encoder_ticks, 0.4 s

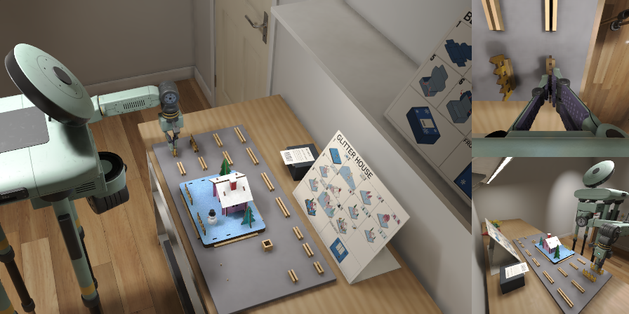R joints -105 94 82 112 84 96 82, 526 344 57, 0 0 -100, -100 0 0, 3. Torso joints 618. Base. Camera 173 -1180 1405, 28 69 -67, 93 -36 2
853,3112,2984,3324,3004,3139,2986,3,618,0,0,2048

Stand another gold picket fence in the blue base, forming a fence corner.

857,3141,2945,3308,2964,3165,2989,0,618,0,0,2048
